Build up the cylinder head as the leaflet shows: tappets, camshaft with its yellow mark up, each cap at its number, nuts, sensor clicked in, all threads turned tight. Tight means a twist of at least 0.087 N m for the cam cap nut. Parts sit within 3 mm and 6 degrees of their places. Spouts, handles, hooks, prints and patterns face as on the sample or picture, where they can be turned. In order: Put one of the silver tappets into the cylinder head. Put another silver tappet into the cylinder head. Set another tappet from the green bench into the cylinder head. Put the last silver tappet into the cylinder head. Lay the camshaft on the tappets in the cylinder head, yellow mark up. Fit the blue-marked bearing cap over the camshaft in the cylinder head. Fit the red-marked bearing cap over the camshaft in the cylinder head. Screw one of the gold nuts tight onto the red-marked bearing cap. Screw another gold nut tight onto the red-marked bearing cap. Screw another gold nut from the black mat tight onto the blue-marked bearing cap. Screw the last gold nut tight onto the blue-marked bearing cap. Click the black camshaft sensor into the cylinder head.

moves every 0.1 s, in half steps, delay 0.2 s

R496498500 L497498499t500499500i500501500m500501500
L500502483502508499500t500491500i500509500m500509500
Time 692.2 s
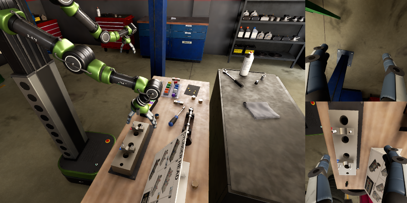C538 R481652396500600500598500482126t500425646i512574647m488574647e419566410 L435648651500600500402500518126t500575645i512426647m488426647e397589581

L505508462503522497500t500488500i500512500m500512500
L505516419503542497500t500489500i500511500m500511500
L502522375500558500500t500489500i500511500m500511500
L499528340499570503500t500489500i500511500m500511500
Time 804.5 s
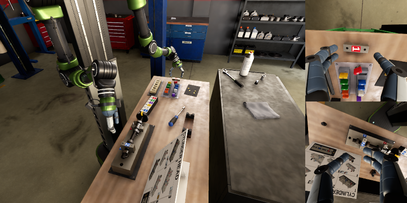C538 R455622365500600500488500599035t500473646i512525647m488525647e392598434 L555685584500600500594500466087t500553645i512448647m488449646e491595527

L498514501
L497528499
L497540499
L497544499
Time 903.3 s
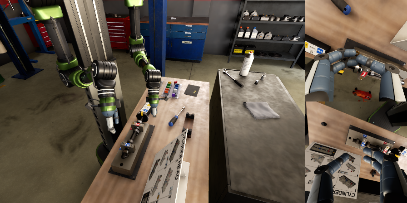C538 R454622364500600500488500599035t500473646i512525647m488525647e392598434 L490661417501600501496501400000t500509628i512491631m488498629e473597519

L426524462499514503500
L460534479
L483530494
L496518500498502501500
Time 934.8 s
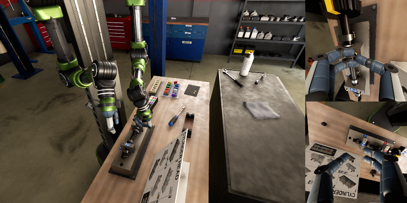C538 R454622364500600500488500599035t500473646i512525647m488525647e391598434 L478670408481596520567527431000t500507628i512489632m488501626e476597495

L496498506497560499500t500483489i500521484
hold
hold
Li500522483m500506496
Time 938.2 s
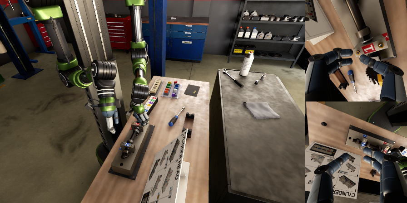C538 R454622364500600500488500599035t500473646i512525647m488525647e392598434 L480667410521596484424527559014t500516630i512485631m488485630e476597494

L493498503501360525500
L494500502497360531500
L494500502491362531500
L494500502485364529500
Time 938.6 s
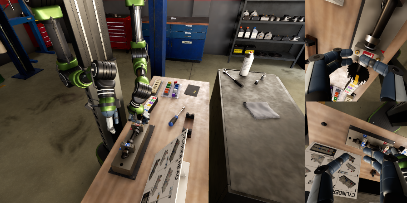C538 R454622364500600500488500599035t500473646i512525647m488525647e392598434 L479667410518598501402518489014t500516630i512485631m488485630e477598498

L494502500486382520500
L496504500490406512500
L496508500494440507500
L497510499
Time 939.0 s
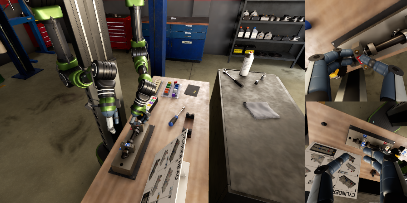C538 R454622364500600500488500599035t500473646i512525647m488525647e392598434 L478668410502600502432503427014t500516630i512485631m488485630e475598507

L498510501
hold
hold
L499500503
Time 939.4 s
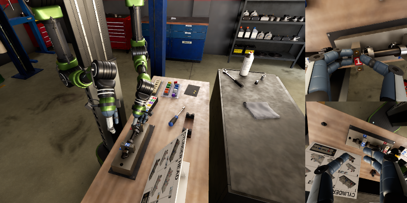C538 R454622364500600500488500599035t500473646i512525647m488525647e392598434 L478669410500600500447500415014t500516630i512485631m488485630e475598509

hold
hold
Lt500495500i500504500m500504500
L500498500500502500500i500505500m500505500
Lt500495500i500505500
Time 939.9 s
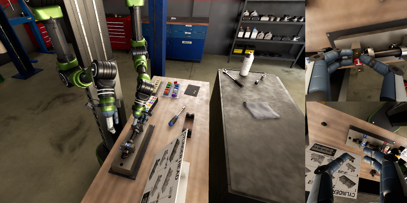C538 R454622364500600500488500599035t500473646i512525647m488525647e392598434 L478669410500600500447500415013t500516630i512485631m488486630e475598509

L499498503500504500500t500495500i500505500m500505500
L499500503500504500500t500495500i500505500m500505500
L499500503500508500500t500495500i500500499m500505500
L499500503501526497500t500497498i500503498m500502499
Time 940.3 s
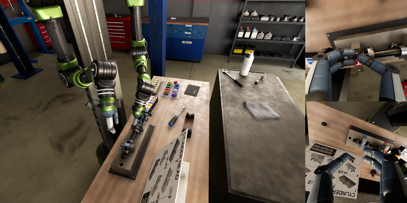C538 R454622364500600500488500599035t500473646i512525647m488525647e392598434 L478669410500600500446500416001t500509630i512490631m488492631e475598509

L501500504503552497500t500490492i500509494m500506495
L502500506507584491500t500484486i500515491m500511492
L504500505511610483500t500482484i500517489m500512491
L506498504512626474500i500518489m500509494
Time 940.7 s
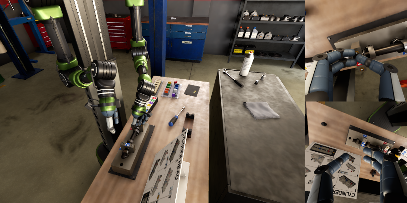C538 R454622364500600500488500599035t500473646i512525647m488525647e392598434 L478669410502600502428503431000t500507629i512489631m488498627e476598506

L505498502510634470500t500482485
L507498502506638470500t500482486i500519489
L507498502501638474500
L508496499498638484500i500520488
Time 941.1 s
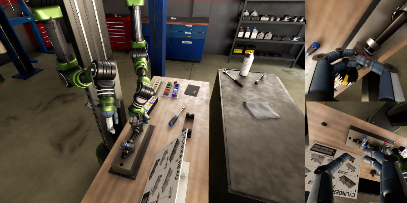C538 R454622364500600500488500599035t500473646i512525647m488525647e392598434 L479670411519598500402519494000t500507628i512489632m488500626e477598497

L508498499499638492500
L509498496500640496500
L509498495500640500500
L506498493500640500500
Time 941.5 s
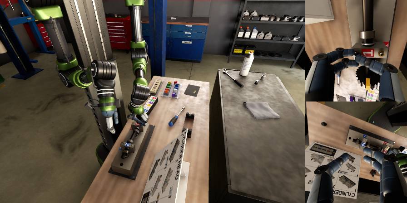C538 R454622364500600500488500599035t500473646i512525647m488525647e392598434 L480670411518596481432526569000t500506628i512489632m488500626e476597494

L505498492502638499500
L503498490502638499500t500483487i500520486m500507496
L501498491502638499500
L498498490504638499500
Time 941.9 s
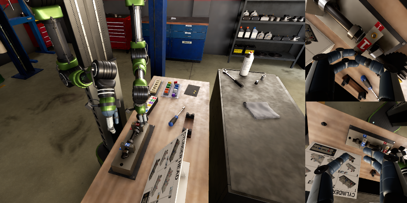C538 R455622365500600500488500599035t500473646i512525647m488525647e392598434 L481670410500596474497526596000t500506628i512489632m488501626e476597492

L496496491507640495500
L495496491513640489500
L493498492518636480500
L491498493517618476500
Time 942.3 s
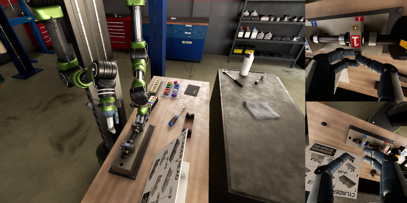C538 R455622364500600500488500599035t500473646i512525647m488525647e392598434 L481670408485598484565522573000t500506628i512489632m488501626e476597490

L490498495513592478500
L493498498507560485500
hold
hold
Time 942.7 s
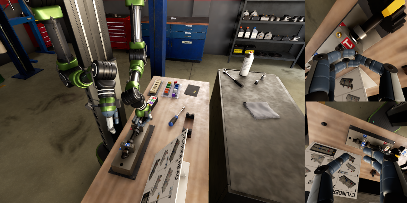C538 R454622364500600500488500599035t500473646i512525647m488525647e392598434 L480670408491600497593510535000t500507629i512489631m488501627e474596488

L496498501
Lt500482487i500521486m500507495
hold
Lt500486490i500516490m500505496
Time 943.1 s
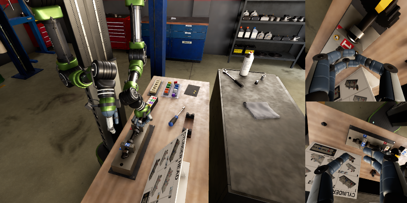C538 R454622364500600500488500599035t500473646i512525647m488525647e392598434 L480670408492600498594509532000t500507629i512489631m488502627e474596488

Lt500495497i500506497m500502499
L496496501t500501500i500499500m500499500
L496492501t500502500i500498500m500498500
L496490501499504498500t500504500i500496500m500496500
L496488501500524496500t500507500i500493500m500488501
L496488501501546491500t500507500i500496499m500487502
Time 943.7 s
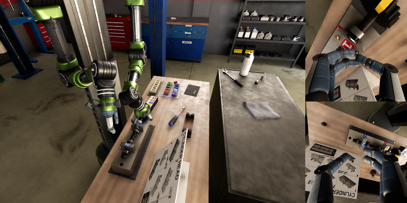C538 R454622364500600500488500599035t500473646i512525647m488525647e392598434 L479669408492600498595509532000t500509629i512488631m488499627e474596488

L496494501501560487500i500499499m500489502
L496500501501562485500m500494502
L496508501500546489500
L499510503m500498501
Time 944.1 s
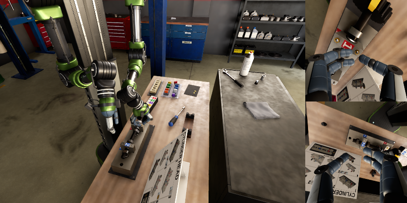C538 R454622364500600500488500599035t500473646i512525647m488525647e392598434 L479668408496600500599504509013t500515629i512484631m488487629e474597491

L498508501
hold
L501502502
L501500502
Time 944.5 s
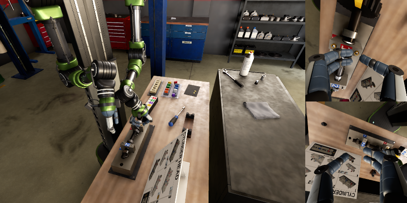C538 R454622364500600500488500599035t500473646i512525647m488525647e392598434 L479669408500600500600500494014t500516629i512485631m488485630e473597493

hold
L499500503
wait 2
L499490503500526500500
L497484503500550500500
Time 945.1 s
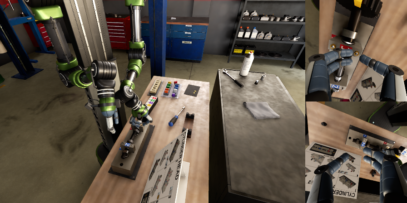C538 R454622364500600500488500599035t500473646i512525647m488525647e392598434 L479670408500600500600500494014t500516629i512485631m488485630e474597493

L498486505500568500500
L498496505499570498500
L500504504499552498500
L499510503
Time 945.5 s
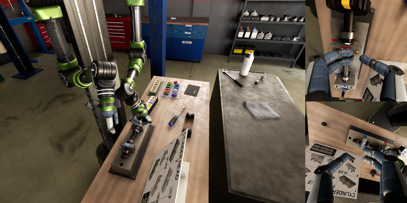C538 R454622364500600500488500599035t500473646i512525647m488525647e392598434 L479668408500600501593500464014t500516629i512485631m488485630e474598498

hold
L498506501
hold
hold
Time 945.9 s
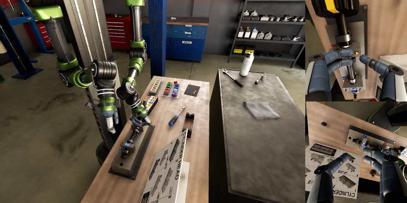C538 R454622364500600500488500599035t500473646i512525647m488525647e392598434 L478669408500600500588500453014t500516629i512485631m488485630e475598500

hold
Lt500496500i500504500m500504500
Li500505500
Lt500496500i500505500m500504500
Lt500496500i500505500m500505500
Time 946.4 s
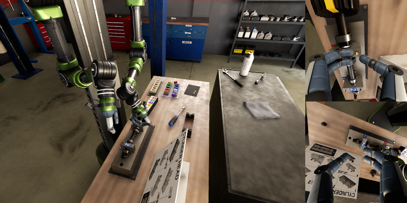C538 R454622364500600500488500599035t500473646i512525647m488525647e392598434 L478669408500600500588500453009t500513629i512487631m488487630e475598500

L498500501498502501500t500496501i500505500
Lt500496501i500501500m500505501
L501500502500504500500t500495500i500500499m500505500
L501500502500504500500t500497498i500504498m500502499
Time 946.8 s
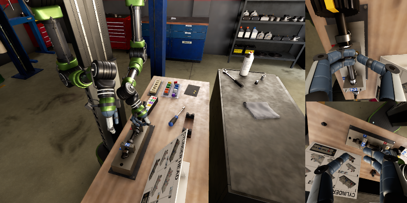C538 R454622364500600500488500599035t500473646i512525647m488525647e392598434 L478669408500600500588500452001t500509630i512490631m488492630e475598501

L501500502500504500500t500491492i500510494m500506495
L499500503500504500500t500490491i500512493m500506494
L499500503500504500500t500493494i500510495m500503497
L499498503500506500500t500491494i500511495m500502499
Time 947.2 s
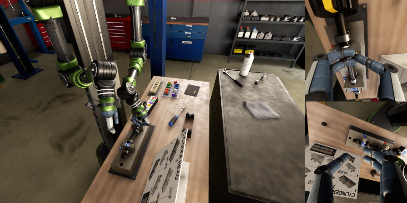C538 R454622364500600500488500599035t500473646i512525647m488525647e392598434 L478670408500600500587500450000t500507629i512490631m488498627e475598501

L499498503500506500500m500502500
L499498503500506500500i500512494
Lt500490494m500503499
Lt500490493
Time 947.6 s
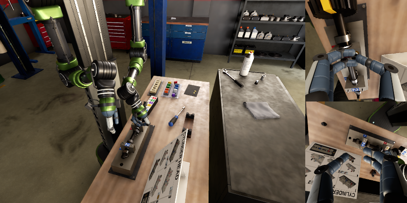C538 R454622364500600500488500599035t500473646i512525647m488525647e392598434 L478670408500600500585500448000t500508629i512490631m488498628e475598501

Lt500489493i500513493m500503498
Lt500489492m500503498
Lt500488492
Li500514493m500504498
Lt500487491i500515492m500504497
L499500503500502500500
L499500503500504500500i500516491m500504497
Lt500486490m500505497
L499500503500504500500
